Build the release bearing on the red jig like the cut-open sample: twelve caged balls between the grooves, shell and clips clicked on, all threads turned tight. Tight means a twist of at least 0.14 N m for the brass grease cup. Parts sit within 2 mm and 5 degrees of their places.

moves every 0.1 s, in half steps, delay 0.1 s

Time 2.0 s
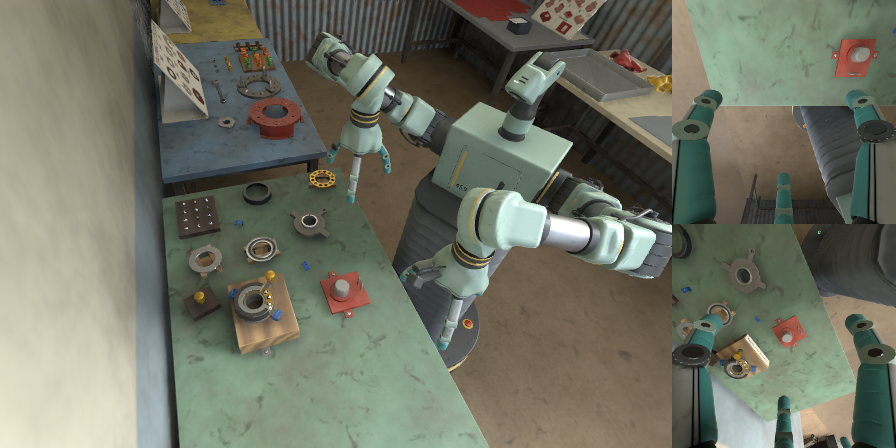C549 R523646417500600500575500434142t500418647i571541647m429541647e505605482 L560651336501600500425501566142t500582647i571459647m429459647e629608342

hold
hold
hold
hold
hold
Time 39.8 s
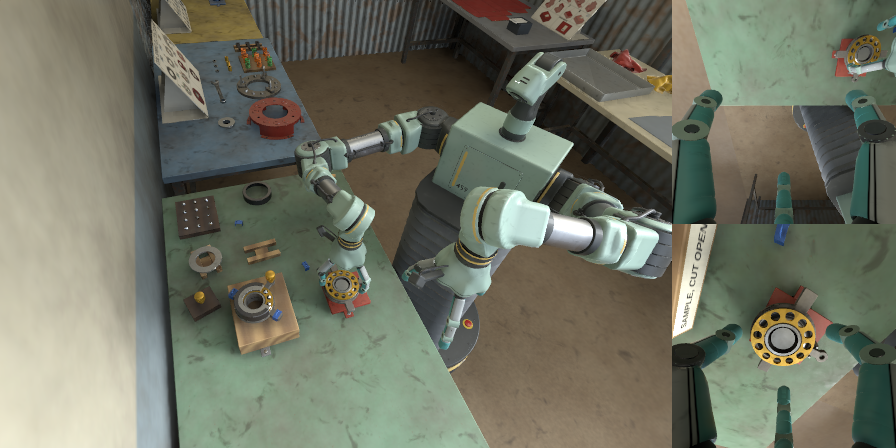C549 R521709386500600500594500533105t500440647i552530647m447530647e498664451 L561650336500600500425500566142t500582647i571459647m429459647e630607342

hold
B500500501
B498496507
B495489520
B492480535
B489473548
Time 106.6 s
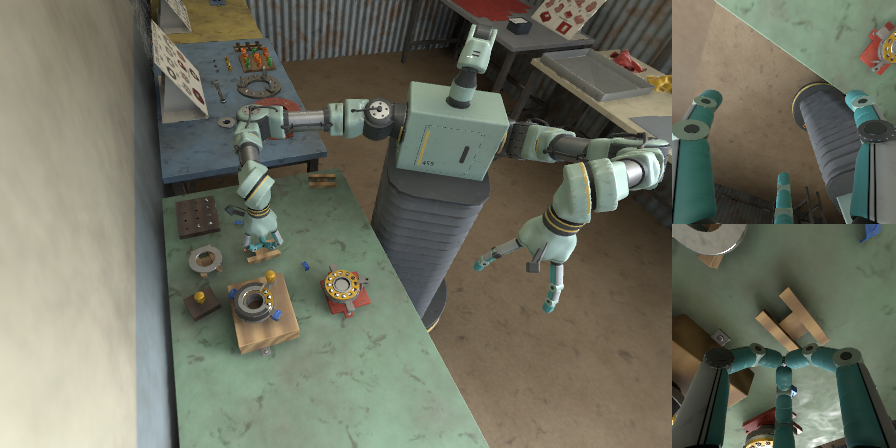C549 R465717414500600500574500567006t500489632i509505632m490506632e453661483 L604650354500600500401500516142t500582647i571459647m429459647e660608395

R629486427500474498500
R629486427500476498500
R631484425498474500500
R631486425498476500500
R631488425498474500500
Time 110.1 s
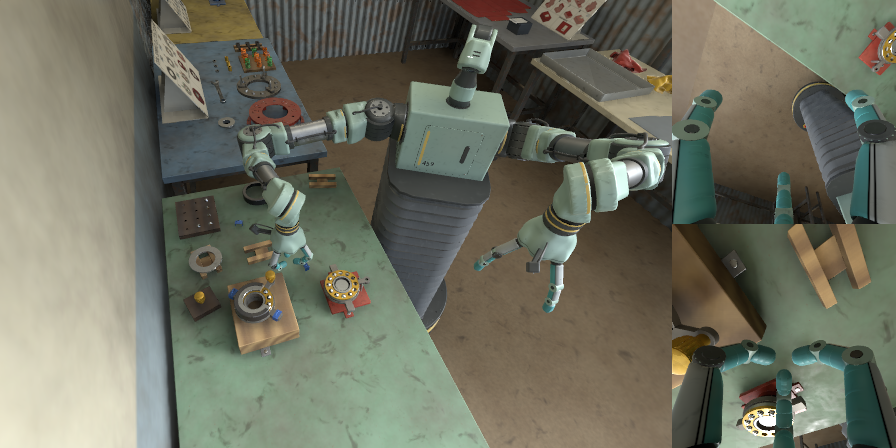C549 R480716402500600500568500574022t500481633i516509632m483510632e456664466 L604650354500600500401500516142t500582647i571459647m429459647e660608395

R367508575500526502500
R369508575500526502500
R369508575500526502500
R369508575500528500500
R367508575500526500500
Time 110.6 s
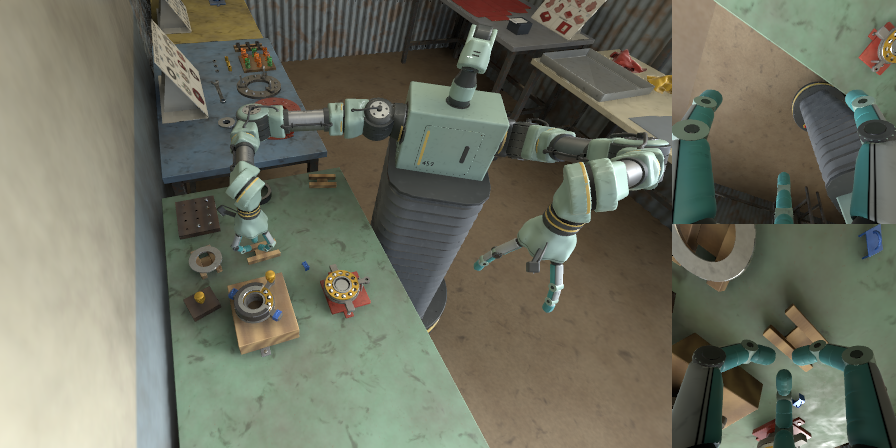C549 R454718416500600500579500561022t500481633i516509632m483510632e453660485 L604650354500600500401500516142t500582647i571459647m429459647e660608395

R367508575500526500500
R367508575500526502500
R369508575500528502500
R369510575500528502500
R373512573500526502500
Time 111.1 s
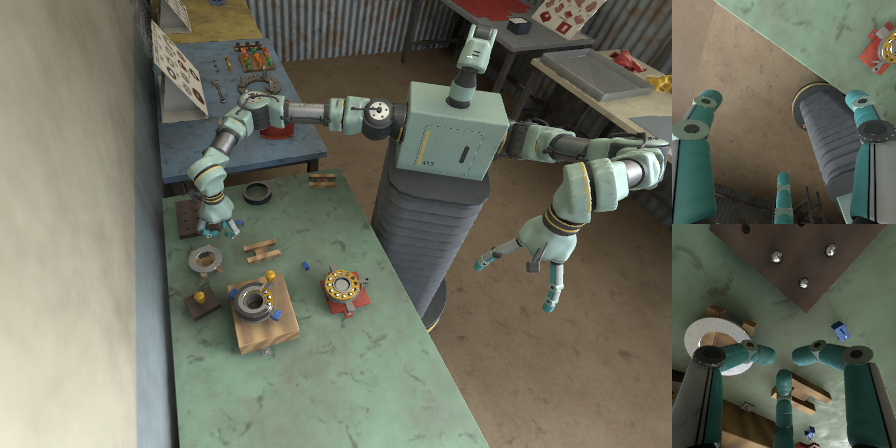C549 R428721430501600500589499546022t500481633i516509632m483510632e452656496 L604650354500600500401500516142t500582647i571459647m429459647e660608395

R390518563500522502500
R413524550500518502500
R446530532
R473534518
R493526509
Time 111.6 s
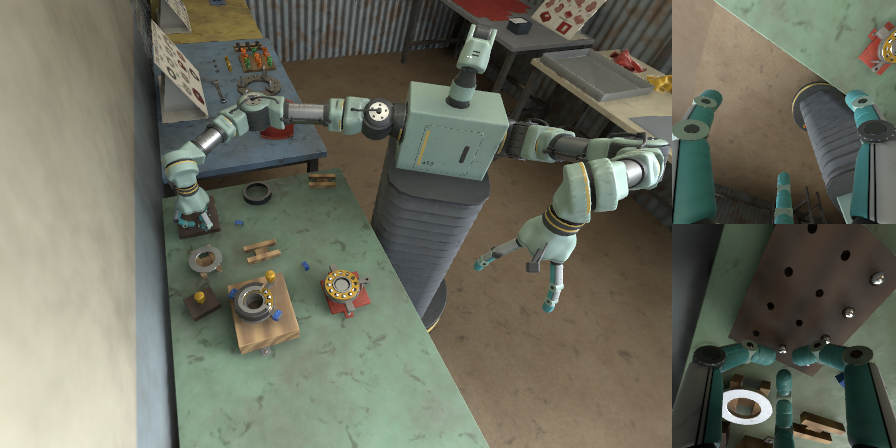C549 R409725440501600500594499534022t500481633i516509632m483510632e452656495 L604650354500600500401500516142t500582647i571459647m429459647e660608395

hold
hold
hold
hold
Rt500505500i497498500m503498500
Ri496498500m504498500
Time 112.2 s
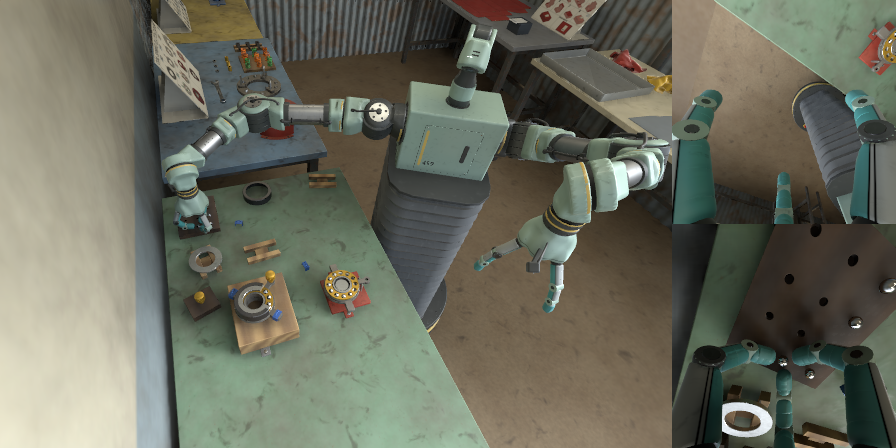C549 R409728440500600500594500533021t500481633i516509632m483510632e452657495 L604650354500600500401500516142t500582647i571459647m429459647e660608395

Rt500505500m504498500
R502496502t500504500i496498500m504497500
Rt500504500i496498500m504497500
Rt500502500i496498500m504497500
Rt500498500i496497500m505498500
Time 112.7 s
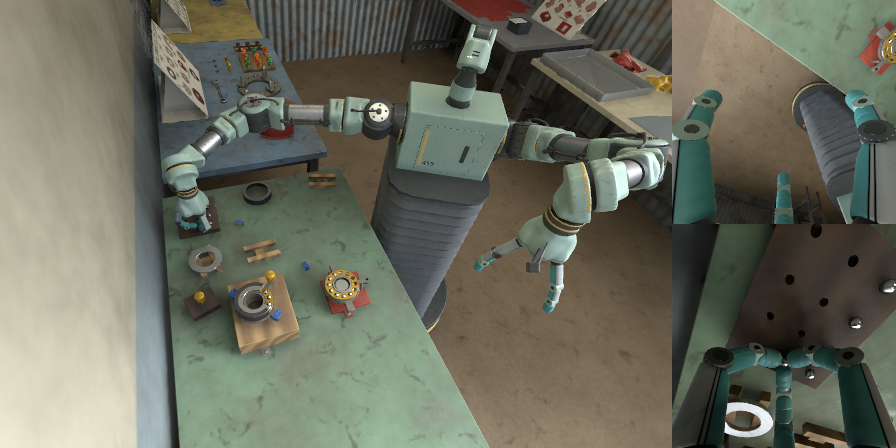C549 R408728440500600500594500533008t500488633i510506632m489506633e452657495 L604650354500600500401500516142t500582647i571459647m429459647e660608395

Rt500501499i499499499m502499498
Rt500504497i497498497m504498496
Rt500506496i494497494m507497494
R502496502
R504482502t500505497
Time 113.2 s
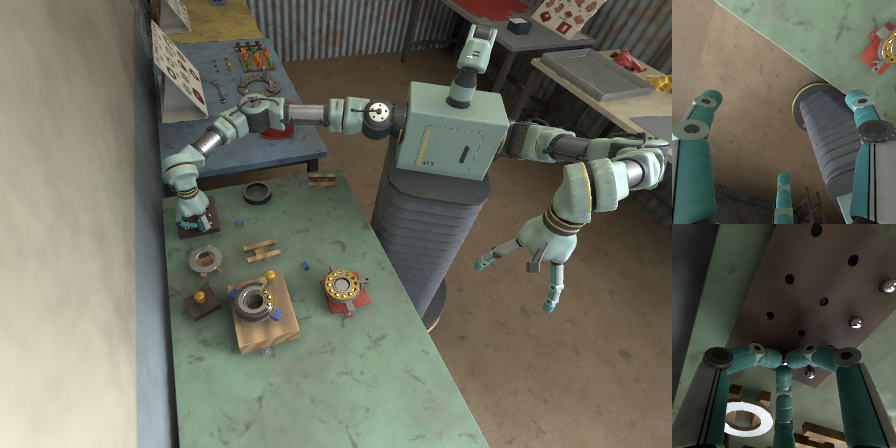C549 R409728440500600500594500533006t500488632i510505632m491505632e452657495 L604650354500600500401500516142t500582647i571459647m429459647e660608395

R512468497500498500500
R537458486500490500500
R566458472500480500500
R597464455500470500500
R619472444500462500500
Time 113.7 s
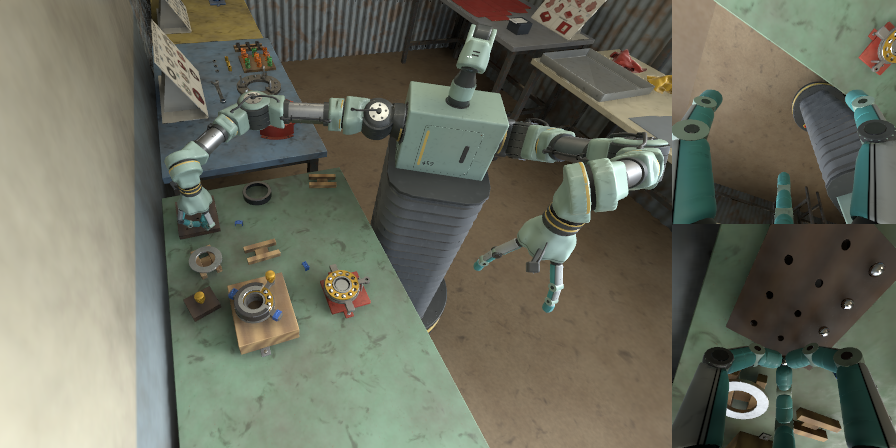C549 R414723437500600500592500539006t500489632i510506632m491506632e453656496 L604650354500600500401500516142t500582647i571459647m429459647e660608395

R632478439500458500500
R640482435500456500500
R642484434500456498500
R642484434498456498500
R640484435500456498500
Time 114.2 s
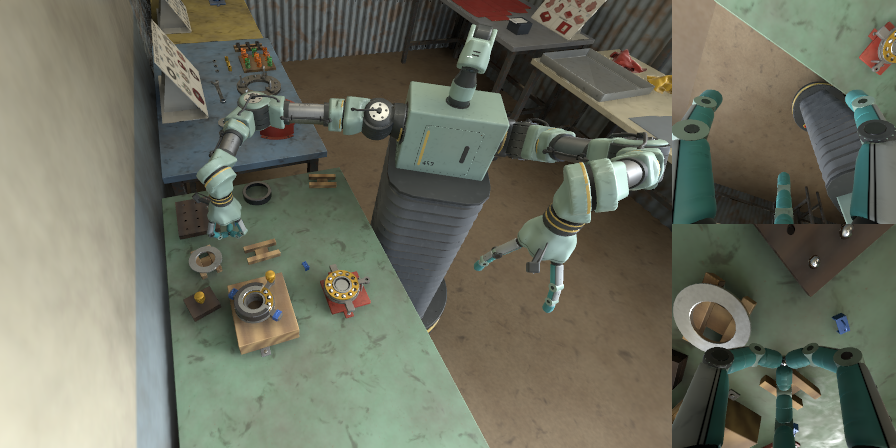C549 R439719425500600500578500563006t500489632i510506632m491506632e452656495 L604650354500600500401500516142t500582647i571459647m429459647e660608395

R640484437500456500500
R640484435500456500500
R642484434500456500500
R642484434500456498500
R642484434500456498500e517526397
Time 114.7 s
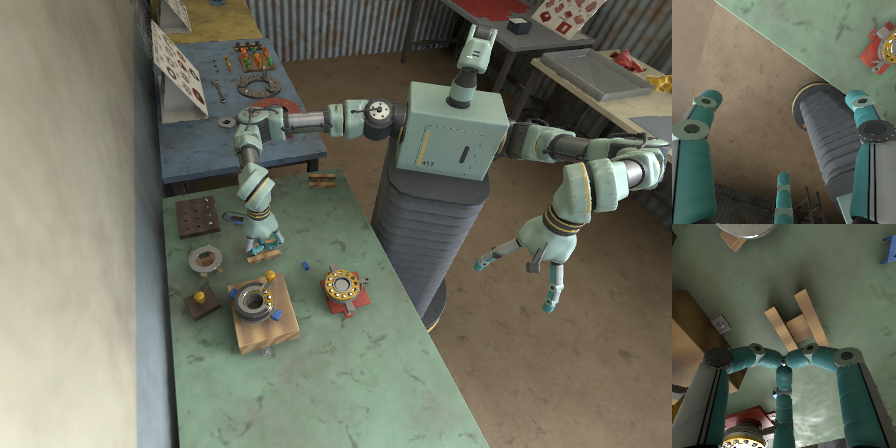C549 R465717412500600500557500583006t500489632i510506632m491506632e453661484 L604650354500600500401500516142t500582647i571459647m429459647e660608395

R640482435500456500500e524520386
R640482435498456500500e530518384
R642482434498456500500e540514375
R642484434500456500500
R642486434500456500500
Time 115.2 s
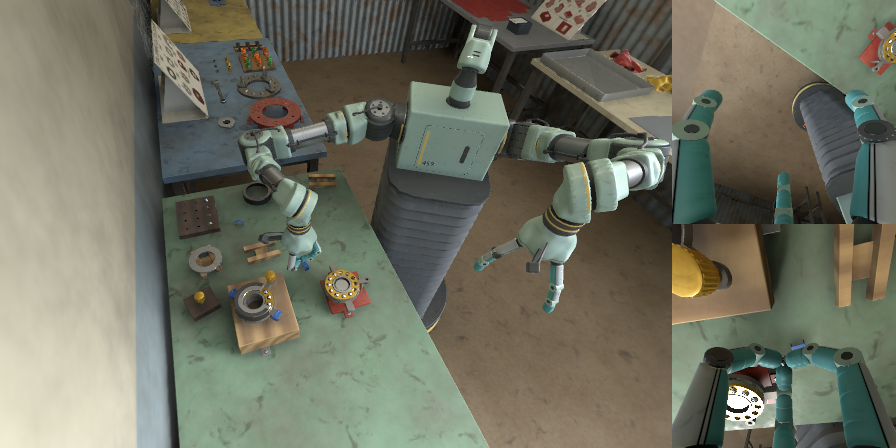C549 R492715400500600500530500595006t500489632i510506632m491506632e457665463 L604650354500600500401500516142t500582647i571459647m429459647e660608395

R640488435500456500500
R640492435500456498500i493497496m506497497
R636498437500458498500
R621508444498464498500
R597520455498470500500
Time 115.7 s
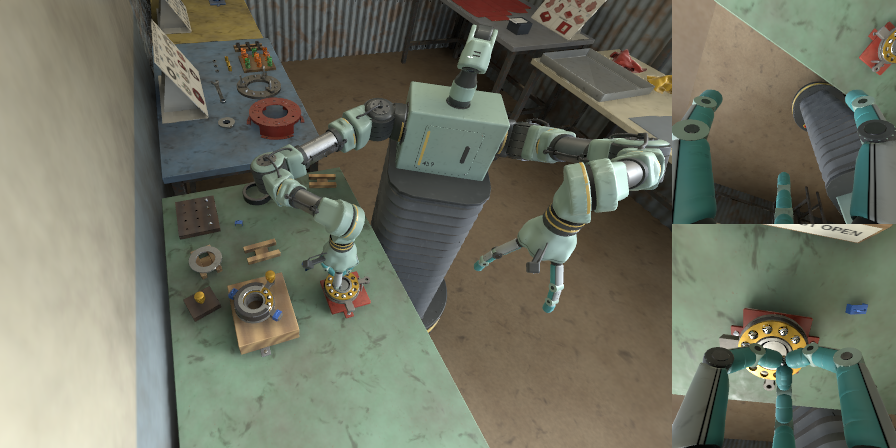C549 R519714387500600501502499600006t500489632i509506632m491506633e469666439 L604650354500600500401500516142t500582647i571459647m429459647e659607395

R564528474498480500500
R535532488
hold
hold
R502504502
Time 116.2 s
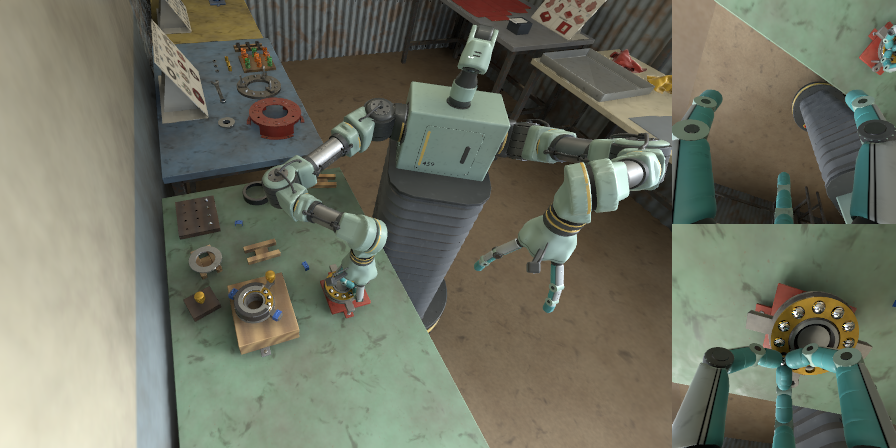C549 R529719382500600500491500600006t500489632i509506632m491506633e477669429 L604650354500600500401500516142t500582647i571459647m429459647e660607395

hold
hold
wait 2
R500496502t500503498i497499498m503499498
R500494502t500500499i499500500m501500500
R500492502t500498500i501501500m499501500
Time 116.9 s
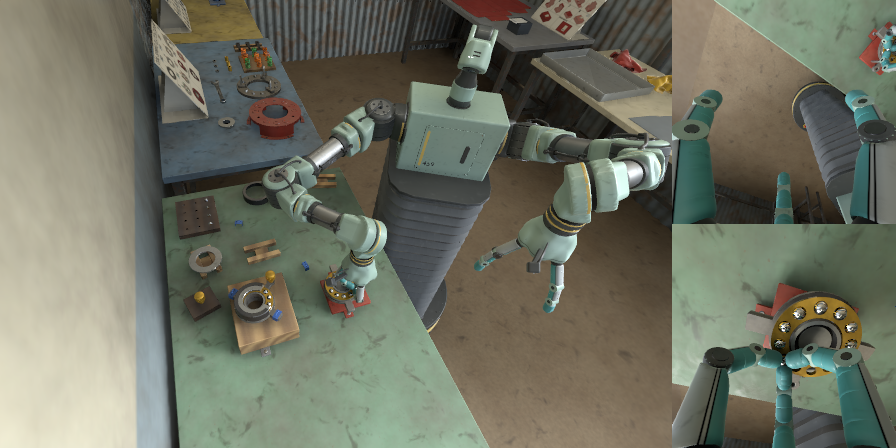C549 R529719382501600500491500600006t500489632i509506632m491506633e478670430 L604650354500600500401500516142t500582647i571459647m429459647e660607395

R500490502t500497500i503501500m497501500
R498482504t500495501i504502500m495502500
R491472511500504500500t500494500i506503500m494503500
R468468528500512500500
R439472548500520500500
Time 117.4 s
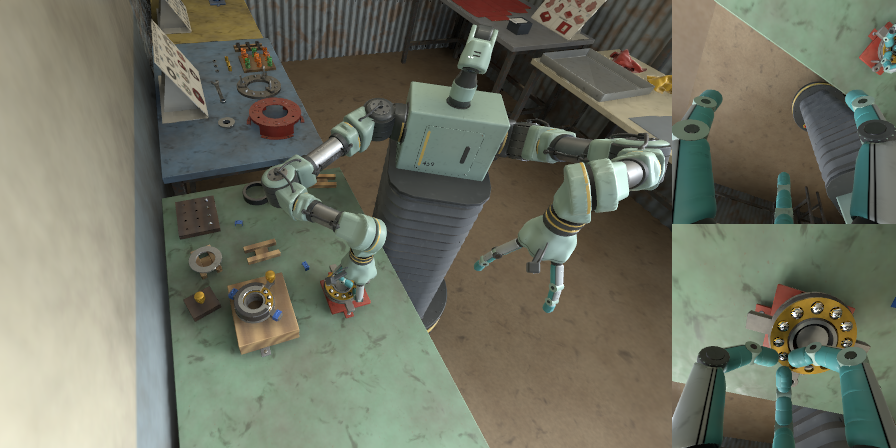C549 R528717382501600500491500600015t500484632i513508632m486508633e477669430 L604650354500600500401500516142t500582647i571459647m429459647e660607395

R410480568500528500500
R391490581500534500500t500500501
R380496590500538500500
R376500594502540500500
R376502594502540502500
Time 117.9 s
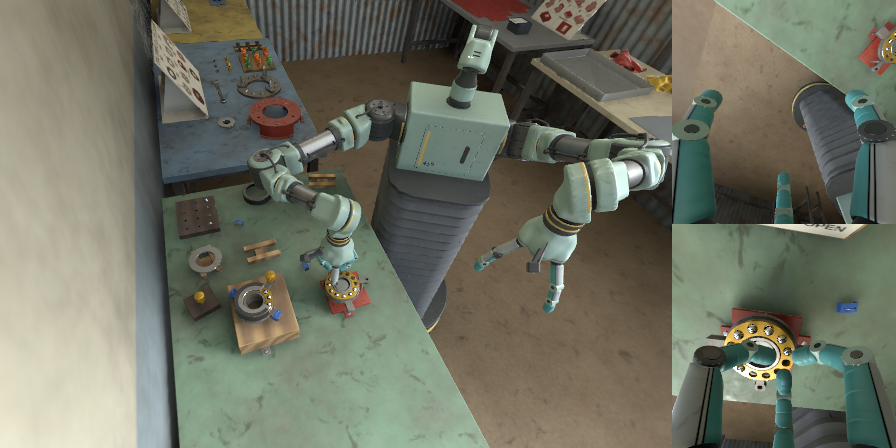C549 R512714394501600499509501600021t500481633i516509632m484509633e465666446 L604650354500600500401500516142t500582647i571459647m429459647e660607395

R376504594502540502500
R376506594500540502500
R376508594500540500500
R376508594500540500500
R376506594500540500500
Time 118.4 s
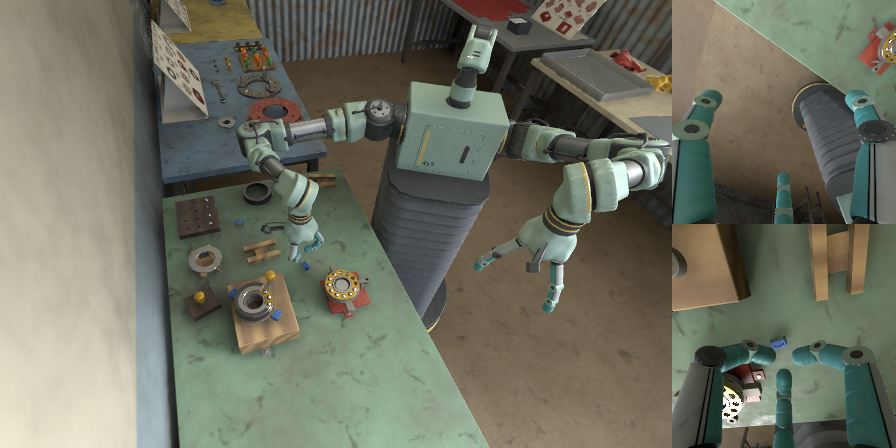C549 R488716411500600500535500594021t500481633i516509632m484509633e454663474 L604650354500600500401500516142t500582647i571459647m429459647e660608395

R376506594500540502500
R376506594500540502500
R376508594500540502500
R374506595500540500500
R374506595500540500500
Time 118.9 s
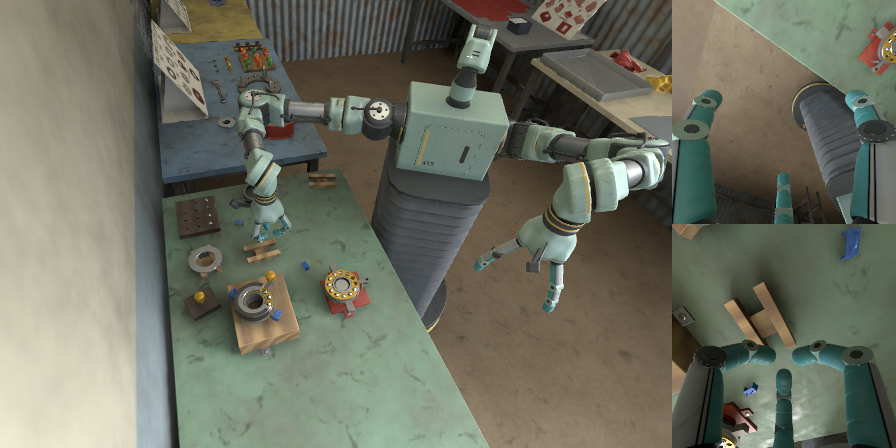C549 R463718429500600500558500581021t500481633i516509632m484509633e453654499 L604650354500600500401500516142t500582647i571459647m429459647e660608395

R374506595500540500500
R376508594500540502500
R376508594500540502500
R376506594500540502500
R376506594500542502500
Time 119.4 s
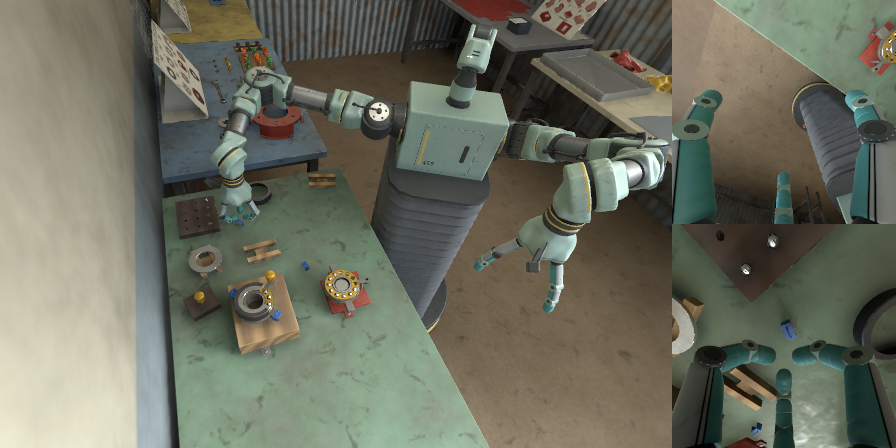C549 R439720446501600500578500563021t500481633i516509632m484509633e456645513 L604650354500600500401500516142t500582647i571459647m429459647e660608395

R376508594500540502500
R380510592500540502500
R395516581500534502500
R414522566500528502500
R447532544
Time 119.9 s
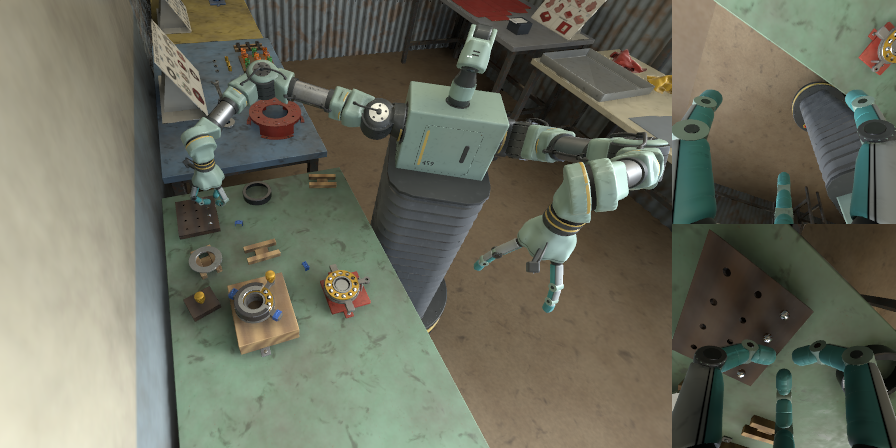C549 R415722464501600500591500540021t500481633i516509632m484509633e457643517 L604650354500600500401500516142t500582647i571459647m429459647e660608395

R472534524
R491526511
hold
hold
hold
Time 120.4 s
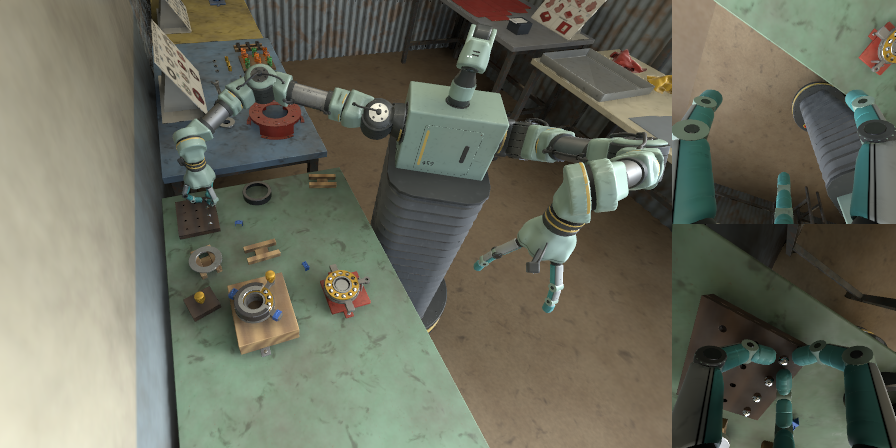C549 R408728469500600500594500534021t500481633i516509632m484509633e456645515 L604650354500600500401500516142t500582647i571459647m429459647e660608395

hold
Rt500505500i497498501m504498500
Rm505497500
Rt500505500i496497500
Rt500505500i495497500m505497500
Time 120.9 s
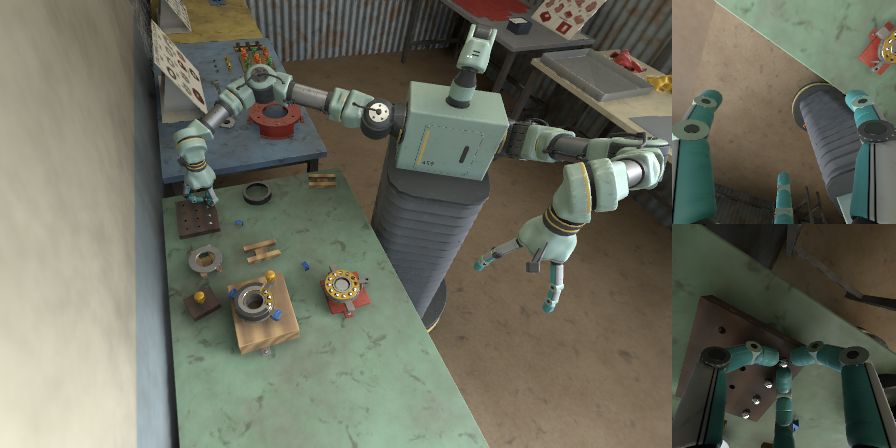C549 R408728469500600500594500534014t500486633i514508633m487507633e456645515 L604650354500600500401500516142t500582647i571459647m429459647e660608395

Rt500505500i495497500m505497500
Rt500502500i495497500m500500499
R502498502t500501499i499499499m502499499
Rt500503497i497498497m505497496
Rt500505496i495497495m508495495
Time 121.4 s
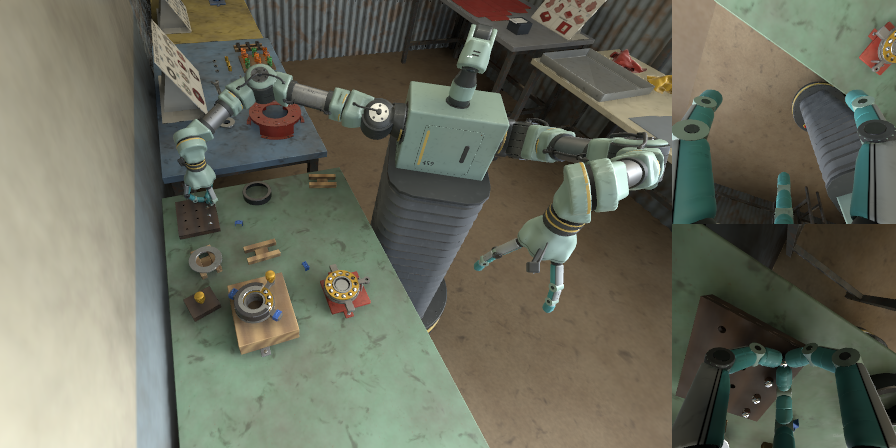C549 R408728469500600500594500534007t500489633i510505633m489507633e456645515 L604650354500600500401500516142t500582647i571459647m429459647e660608395

Rt500504497
R502494502m506496496
R504482500e500506502
R512468497500502500500
R535458480
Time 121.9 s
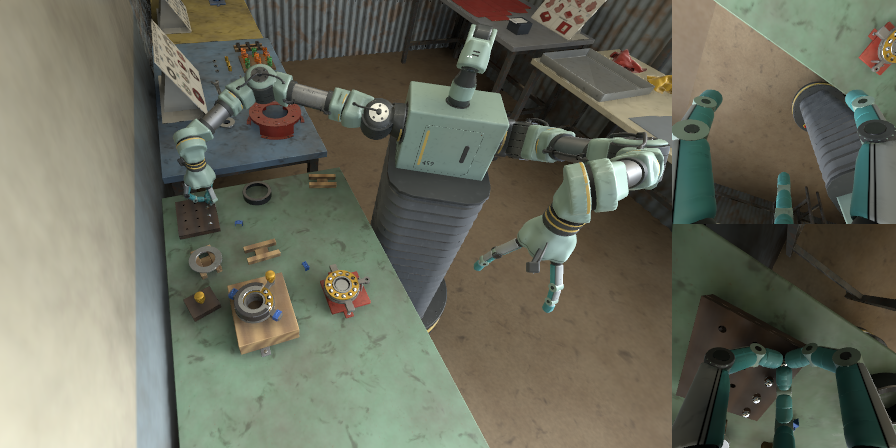C549 R408728469500600500594500534006t500489632i509505632m490506633e456645515 L604650354500600500401500516142t500582647i571459647m429459647e660608395

R562458462500504500500
R590466440500506500500
R611474426500506500500
R623480420500508500500
R629484415500508500500
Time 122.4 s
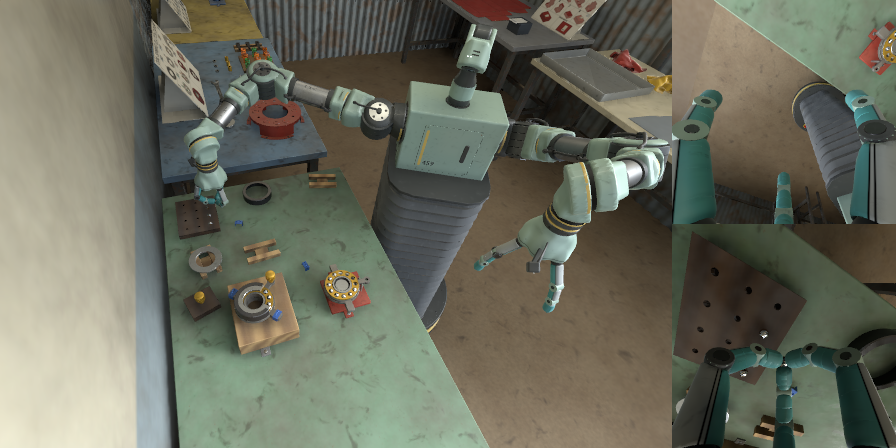C549 R421721460500600500595500531006t500489632i509505632m490506633e457643518 L604650354500600500401500516142t500582647i571459647m429459647e660608395

R631486415500508498500
R633486415500508498500
R631486415
R631484415498506500500
R631484415498508500500
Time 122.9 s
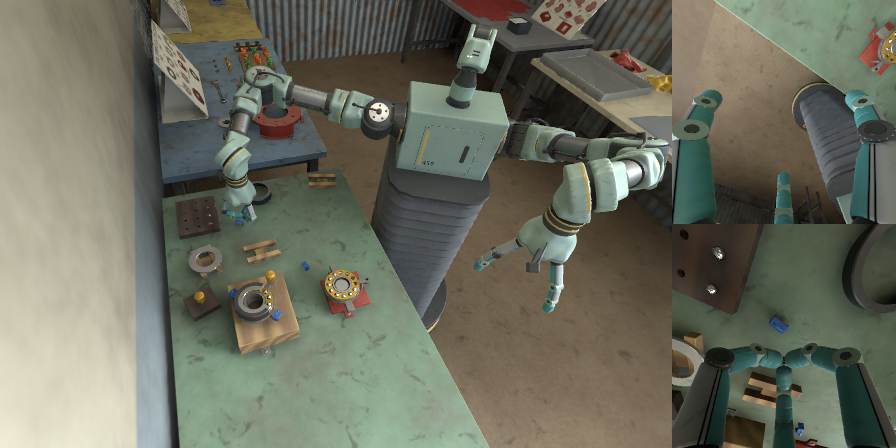C549 R446719443500600500597500526006t500489632i509505632m490506633e455645513 L604650354500600500401500516142t500582647i571459647m429459647e659608395

R631484415498508500500
R631486413500508500500
R631486413500508498500
R631486413500508498500e497560370
R631486415500508500500e507554361
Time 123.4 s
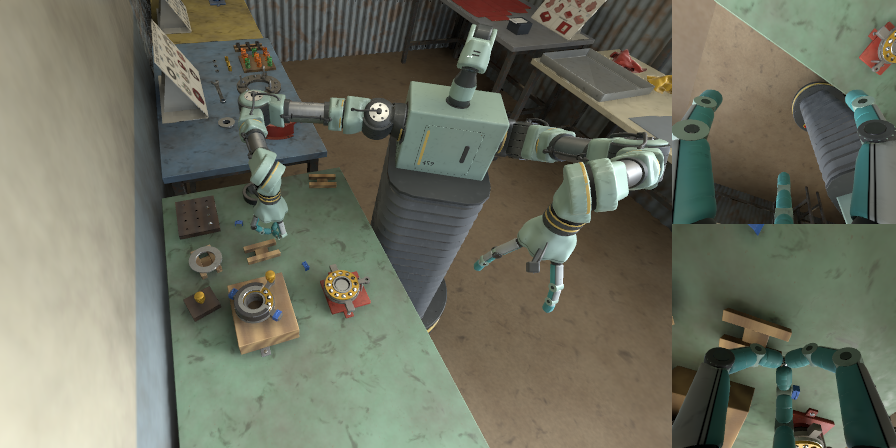C549 R471717426500600500598500521006t500489632i509505632m490506633e453655496 L604650354500600500401500516142t500582647i571459647m429459647e659608395

R633484415500506500500e515550357
R633484415500506500500
R633484415500506500500
R631486415500508500500
R631486415500508500500
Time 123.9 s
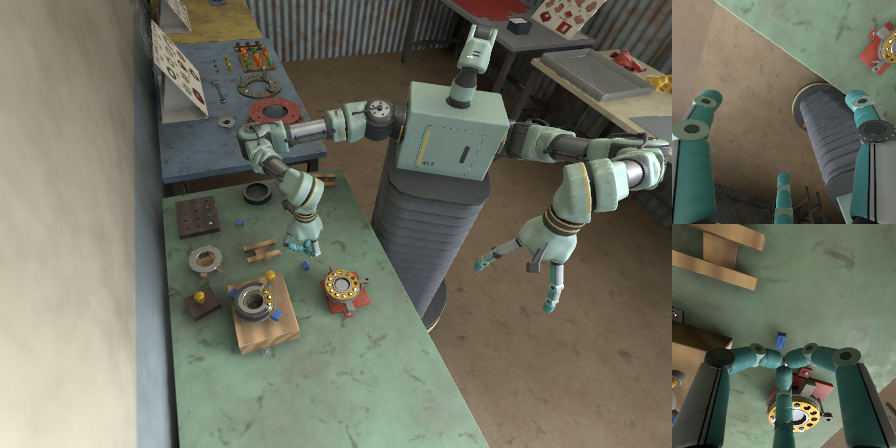C549 R496715409500600500599500516006t500489632i509505632m490506633e455665470 L604650354500600500401500516142t500582647i571459647m429459647e659608395

R631488415498508500500
R631490415498508500500
R629496417498508500500
R613508428
R590520442
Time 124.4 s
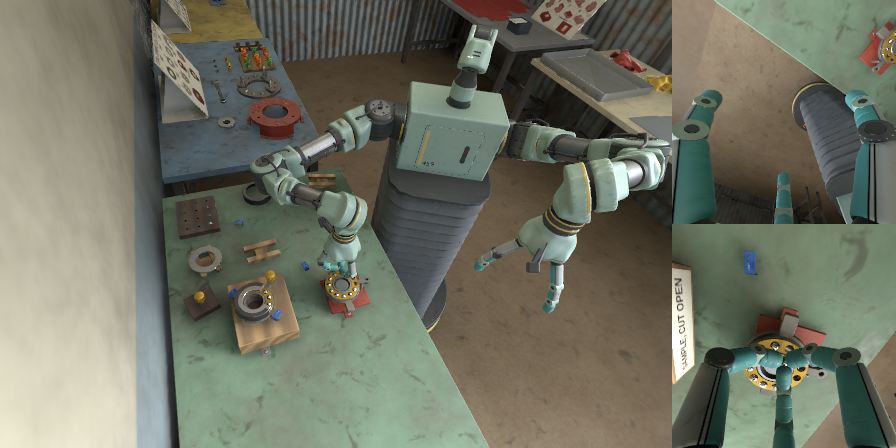C549 R520714393500600500599500511006t500489632i509505632m490506633e468669442 L604650354500600500401500516142t500582647i571459647m429459647e659607395

R558528464500502500500e545514449
R531530482e524510474
R514522495e509508491
Re502502498
hold
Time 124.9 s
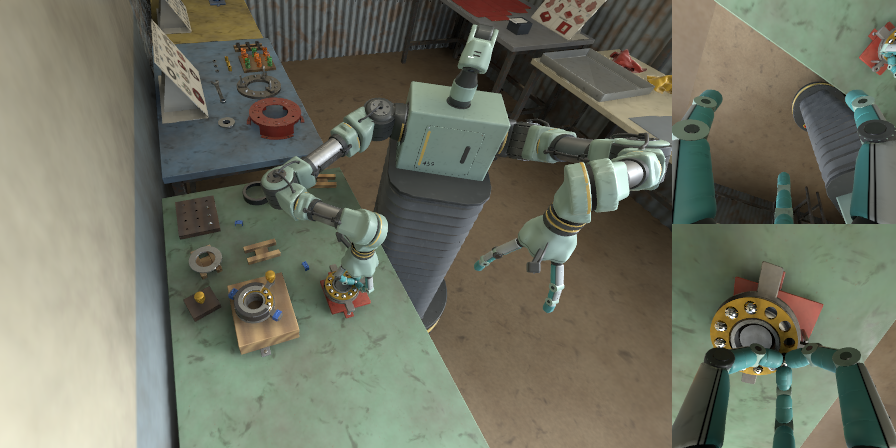C549 R529719387500600500600500510006t500489632i509505632m490506633e477672431 L604650354500600500401500516142t500582647i571459647m429459647e660607395

R502500502
hold
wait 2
R500496502t500503499i496499498m504496497
Rt500501499i499499499m501499499
R502494502t500499500i501500500m499500500
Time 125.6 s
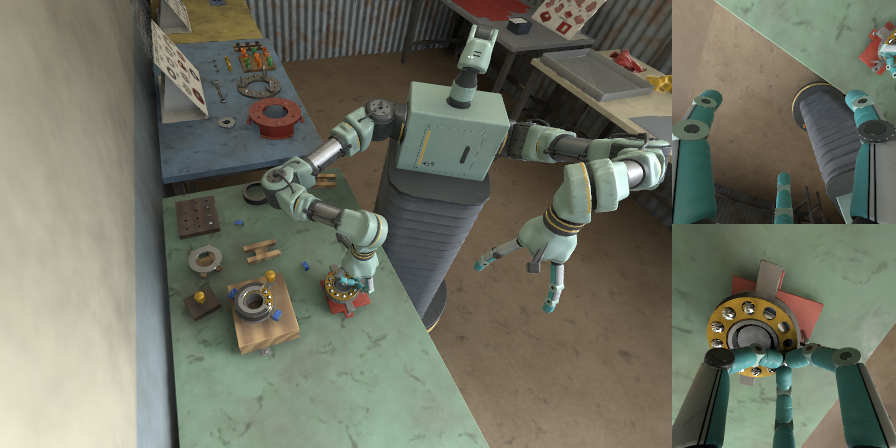C549 R530719387500600500600500510006t500489633i509505632m490506633e477672431 L604650354500600500401500516142t500582647i571459647m429459647e660607395

R502490502t500498500i502501500m498501500
R500482504t500497500i503502500m497502500
R493474509t500493500i506504500m495504500
R469470522
R442472538500498500500
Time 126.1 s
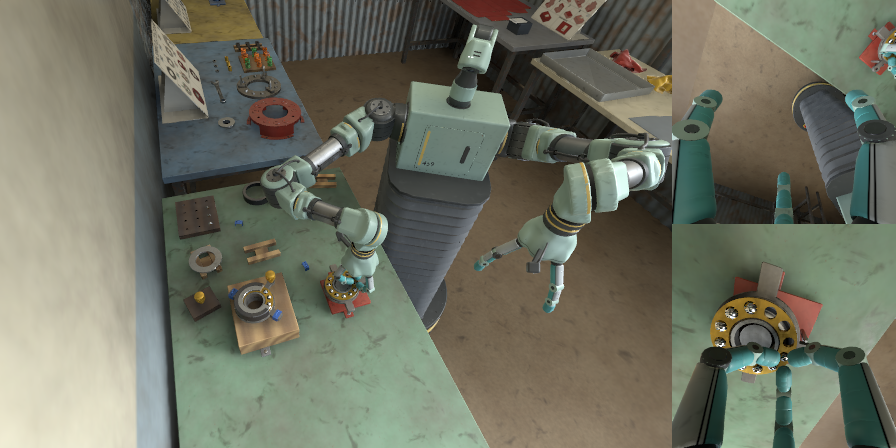C549 R529717387500600500600500510014t500485633i513507632m487508633e476671431 L604650354500600500401500516142t500582647i571459647m429459647e660607395

R414480558500496500500
R392488571500494500500
R381496578500492500500
R377500580500492500500
R377502580500492500500
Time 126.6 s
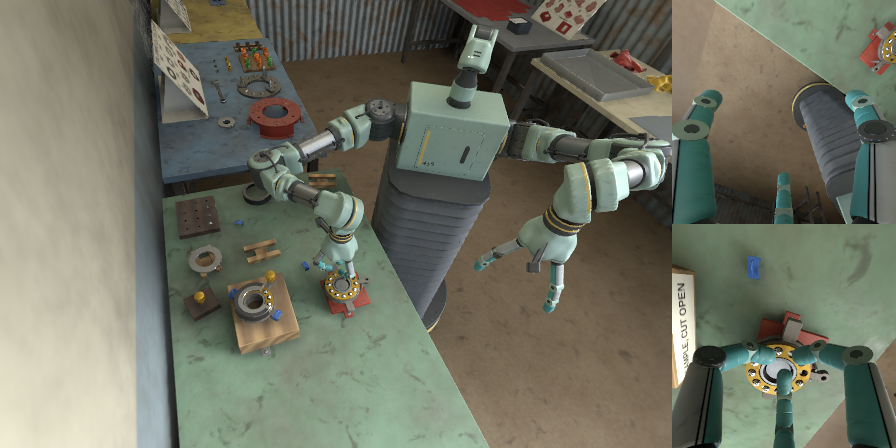C549 R513714396500600500599500512022t500481633i516509633m484510633e465667446 L604650354500600500401500516142t500582647i571459647m429459647e660607395

R377504582500492500500
R377506580500492500500
R377506582500492502500
R377506580500492502500
R375508582
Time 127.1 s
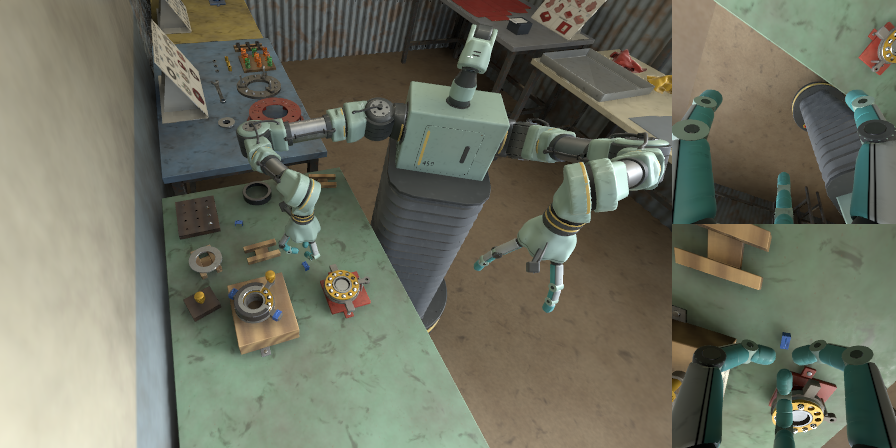C549 R489716411501600500598499518022t500481633i516509633m484510633e454662473 L604650354500600500401500516142t500582647i571459647m429459647e660608395

R375508580500494500500
R375508582500492500500
R377508582500492500500
R377506582500492502500
R377506580500492502500
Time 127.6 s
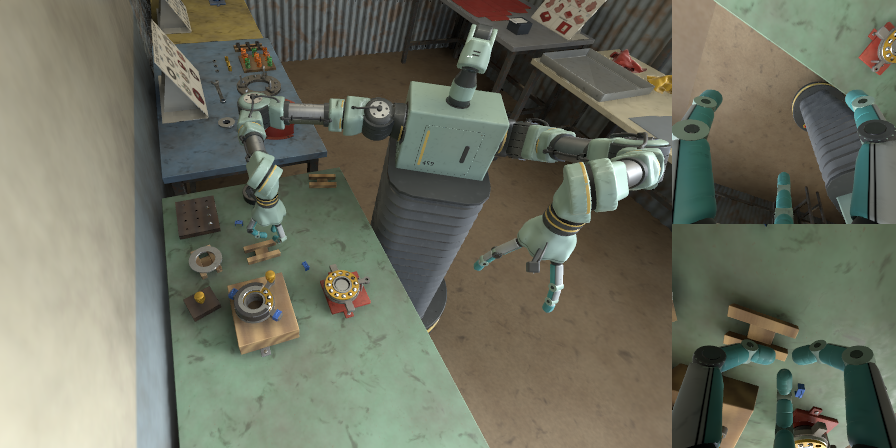C549 R465718427501600500597499523022t500481633i516509633m484510633e453655496 L604650354500600500401500516142t500582647i571459647m429459647e660608395

R375506580500492502500
R375508580
R375508582500494502500
R377508582500492502500
R377506582500492502500e506492524
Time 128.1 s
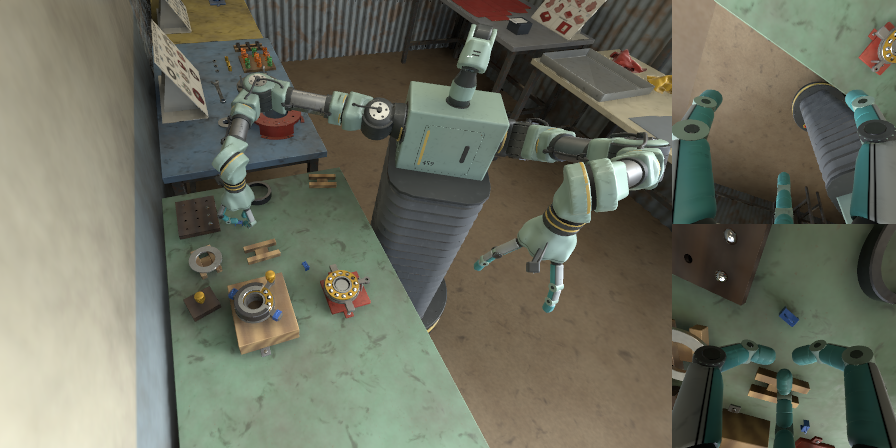C549 R441720442501600500596499527022t500481633i516509633m484510633e455648510 L604650354500600500401500516142t500582647i571459647m429459647e660608395

R377508580500492502500
R381510576498494502500
R398518567500494502500
R421524555
R452530535500496502500
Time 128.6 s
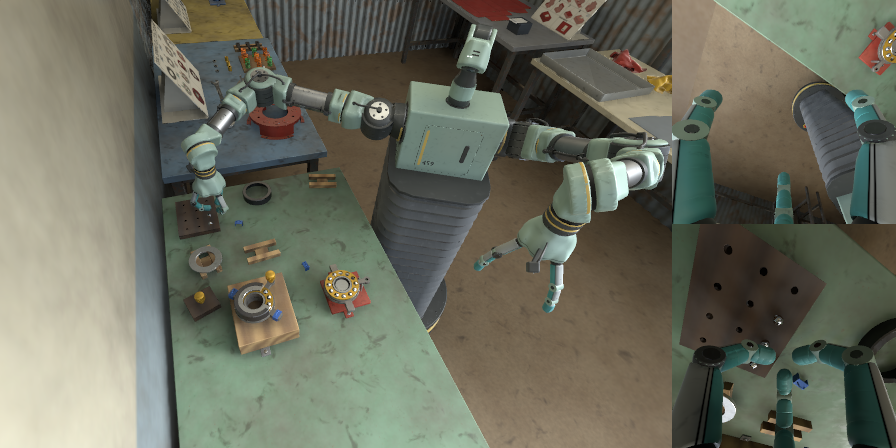C549 R417723456501600500595499532022t500481633i516509633m484510633e456647513 L604650354500600500401500516142t500582647i571459647m429459647e660608395

R477532520
R492524507
hold
hold
hold
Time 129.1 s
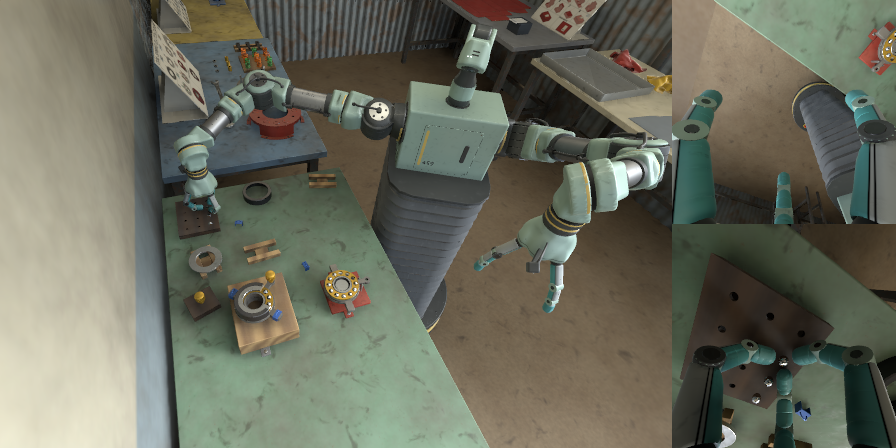C549 R411728460500600500594500534022t500481633i516509633m484510633e455648512 L604650354500600500401500516142t500582647i571459647m429459647e660608395

hold
Rt500505500i496498500m504497499
Rt500506500m505497499
Ri496497500m505497500
Rt500505500i496497500m504497500
Rt500504500i496497500m504497500
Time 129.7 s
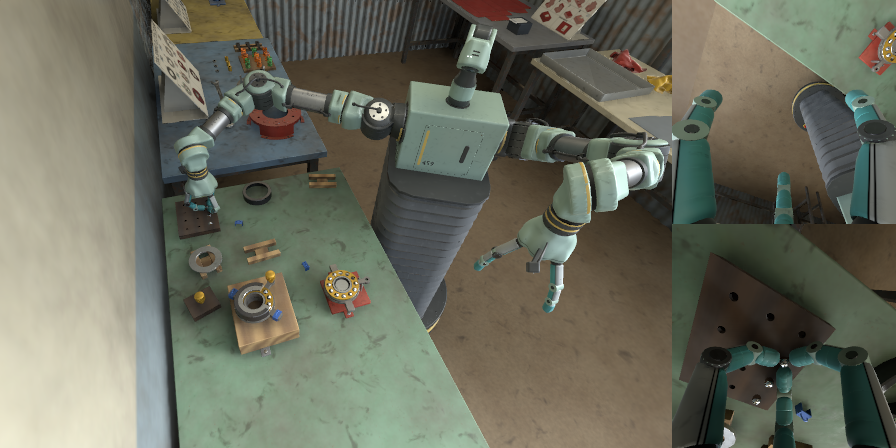C549 R411729460500600500594500534012t500486633i513507633m488507633e455648512 L604650354500600500401500516142t500582647i571459647m429459647e660608395

Rt500505500i495498500m500499500
Rt500501499i499500499m501499499
Rt500502498i497498497m504497497
Rt500504496i494496495m508496495
Rt500504497i495497496m506496495
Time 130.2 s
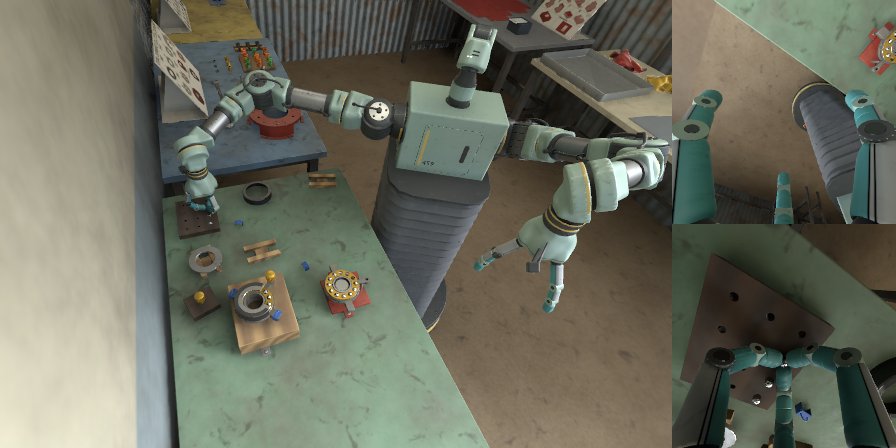C549 R411728460500600500594500533008t500489633i510506633m489506633e455648512 L604650354500600500401500516142t500582647i571459647m429459647e660608395

R502494502m505497496
R504482502
R512466497i496498497
R535458482500498500500
R564458466500496500500
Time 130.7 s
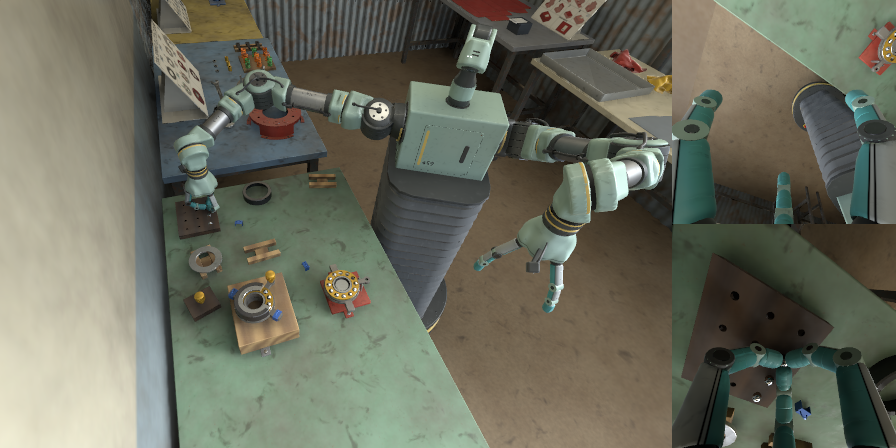C549 R411727460500600500594500533006t500489632i510505632m490506632e455648512 L604650354500600500401500516142t500582647i571459647m429459647e660608395

R597466445500494500500
R618474434500492500500
R629480425500492500500e495512486
R635484423500490498500
R637484423500490498500
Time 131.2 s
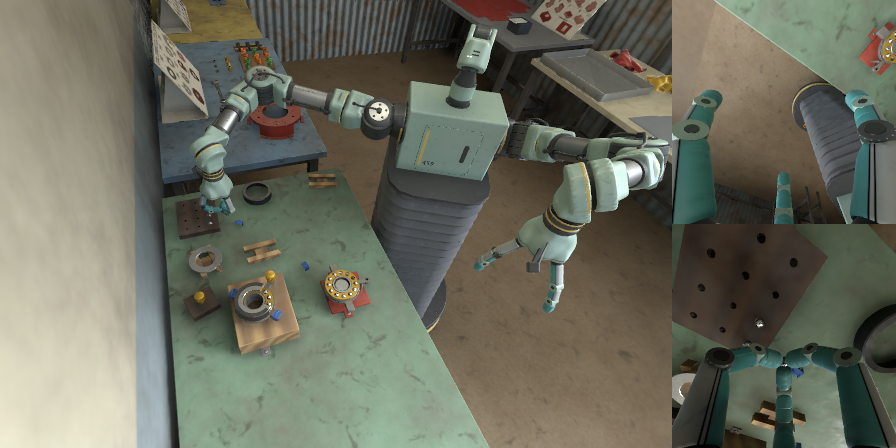C549 R428721450500600500593500537006t500489632i510505632m490506632e456646514 L604650354500600500401500516142t500582647i571459647m429459647e660608395

R637484423500490498500
R637484421500490500500
R637484421500492500500
R637484421498492500500
R637484423498492500500
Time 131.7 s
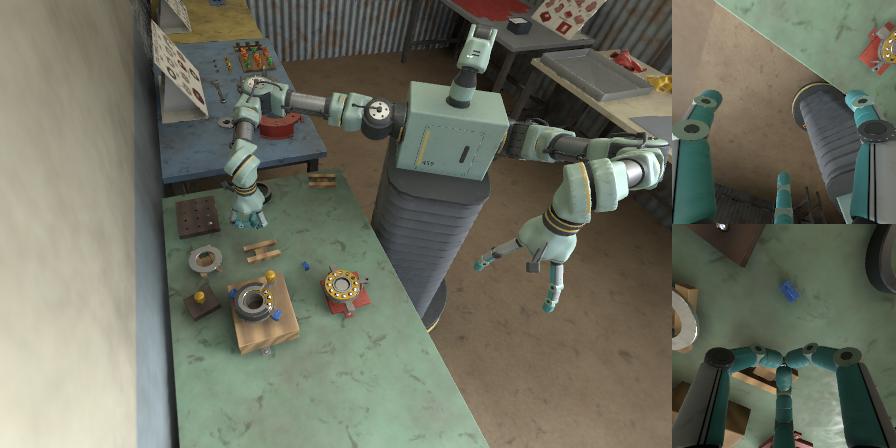C549 R454719435500600500590500543006t500489632i510505632m490506632e454651505 L604650354500600500401500516142t500582647i571459647m429459647e659608395

R637484423500490498500
R637484423500490498500
R637484421500490498500e509546365
R637484423500490500500
R637484423500490500500
